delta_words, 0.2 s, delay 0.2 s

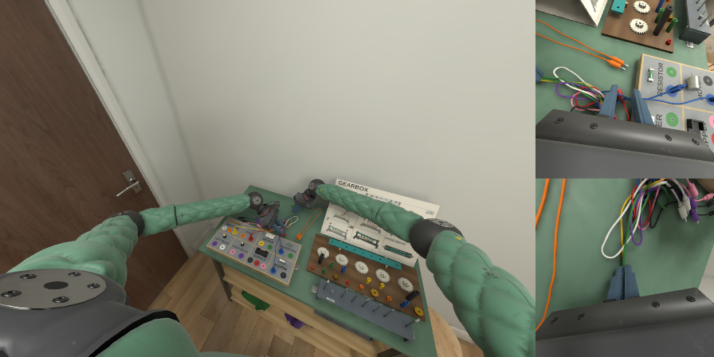R 155 807 689, -50 87 -3, -87 -50 2, 3. L 71 773 541, 65 70 -30, -41 0 -91, 25. Camera 827, 0 63 78, 100 0 0

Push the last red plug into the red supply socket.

R right 0 tipaway 0 close 3 L right 28 down 28 near 9 tipaway 0
